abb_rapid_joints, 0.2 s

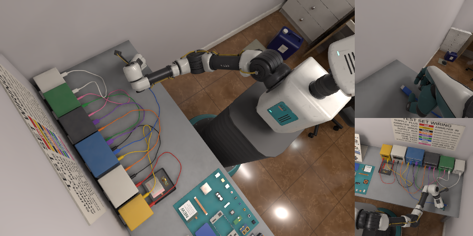R joints 11 44 70 7 -108 158, 282 -674 25, 10 -41 -91, -98 -22 0, 15, tips 17 26 106, 18 68 108, 6 44 74, -10 40 65, -21 39 60. Torso joints 334. Base. Camera 665 -156 1118, -33 -11 -94, -74 64 18
MoveAbsJ [10.7,44.4,70.0,7.0,-107.7,158.0], vmax, fine, tool0;
g_MoveTo 14.5;
Set_thumb [17.4,26.1,106.5];
Set_index [17.7,67.6,108.2];
Set_middle [6.3,43.8,74.0];
Set_ring [-9.6,40.3,65.4];
Set_little [-21.2,39.3,59.6];
Set_torso [334.5];
Set_base [0.0,0.0,0.0];

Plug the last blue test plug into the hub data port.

MoveAbsJ [20.3,41.3,56.4,2.6,-106.5,159.2], vmax, fine, tool0;
g_MoveTo 14.0;
Set_thumb [17.4,26.8,106.5];
Set_middle [6.2,43.6,73.2];
Set_ring [-9.6,40.5,65.0];
Set_little [-20.8,39.2,58.8];
Set_base [0.1,0.1,0.0];
